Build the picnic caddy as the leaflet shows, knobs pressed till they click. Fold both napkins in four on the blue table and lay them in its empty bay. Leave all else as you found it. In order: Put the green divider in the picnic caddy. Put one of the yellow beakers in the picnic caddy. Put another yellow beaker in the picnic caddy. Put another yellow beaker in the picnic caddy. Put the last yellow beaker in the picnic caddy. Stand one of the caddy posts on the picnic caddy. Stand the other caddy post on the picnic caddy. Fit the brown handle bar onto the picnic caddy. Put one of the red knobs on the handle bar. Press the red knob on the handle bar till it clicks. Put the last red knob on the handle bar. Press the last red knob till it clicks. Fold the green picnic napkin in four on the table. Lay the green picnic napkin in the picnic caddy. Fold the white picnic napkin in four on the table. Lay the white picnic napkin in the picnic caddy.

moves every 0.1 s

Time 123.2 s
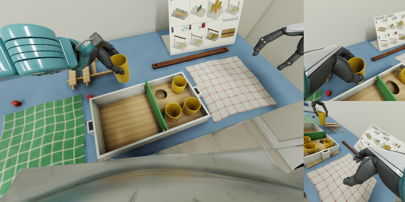C561 R599571330473594478437500578070t515504624i521589625m504590625e633532253 L474572326551585516529500404050t515488624i521424625m504423625e384546280

L543499491500508499500
L543500491500509499500
L543500491500509500500e533500524
L543501491500508500500e535499523
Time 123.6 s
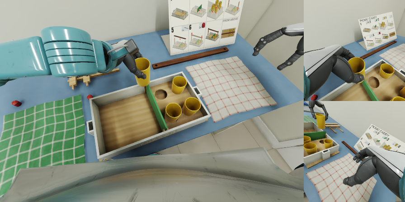C561 R599571330473594478437500578070t515504624i521589625m504590625e633532253 L493572322552585509517500401050t515488624i521424625m504423625e398547291

L543505492500507500500e536503520
L538515494500505500500e534510514
L532525497e529516508
L520533499e518521501
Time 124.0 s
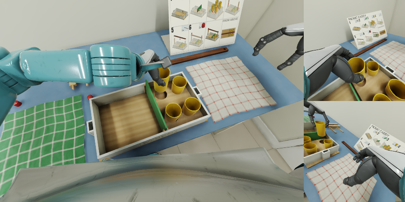C561 R599571330473594478437500578070t515504624i521589625m504590625e633532253 L508580320553585506511500401050t515488624i521424625m504423625e413551298

L509535500e506521496
L502529500e500517495
L500520499e498512496
L499511500
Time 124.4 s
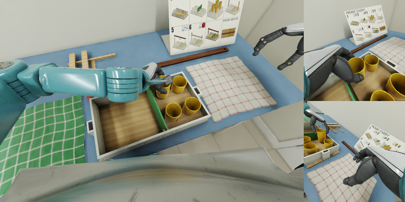C561 R599571330473594478437500578070t515504624i521589625m504590625e633532253 L510591319553585506511500401050t515488624i521424625m504423625e414558296

L499503500
hold
hold
L500500501
L499501502
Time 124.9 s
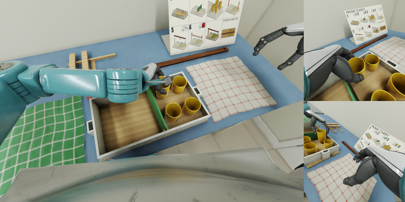C561 R599571330473594478437500578070t515504624i521589625m504590625e633532253 L509591320553585506511500401050t515488624i521424625m504423625e414559296

L498502503
L498503504
L499504503
L500504501
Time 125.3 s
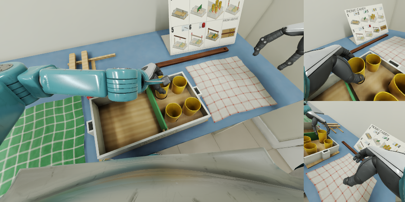C561 R599571330473594478437500578070t515504624i521589625m504590625e633532253 L509593321553585506511500401050t515488624i521424625m504423625e413559295

L500505500
L500505500
L500505500
L500505500
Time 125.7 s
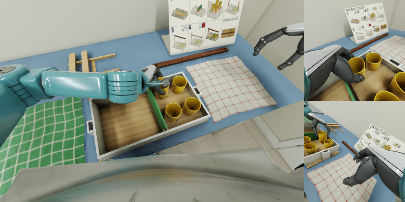C561 R599571330473594478437500578070t515504624i521589625m504590625e633532253 L509595321553585506511500401050t515488624i521424625m504423625e413561295

L500506500
L500506500
L500505500
L500505500
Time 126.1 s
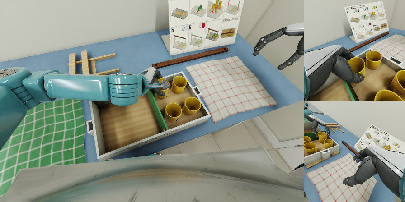C561 R599571330473594478437500578070t515504624i521589625m504590625e633532253 L509597321553585506511500401050t515488624i521424625m504423625e413562294

L500505500
L500505500
L500505500
L500505500
